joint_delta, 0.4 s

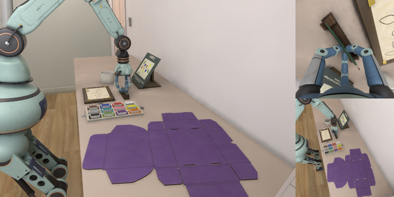R joints -4 35 107 2 30 -117, 465 37 25, 1 3 -100, -48 88 2, 10, tips 0 -13 146, 10 6 145, -12 7 147. Torso joints 278. Base. Camera 237 -1127 418, 28 89 -35, 96 -30 0

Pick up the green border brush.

R484457502458544552490t500501499i496497498m502501499 B500500500
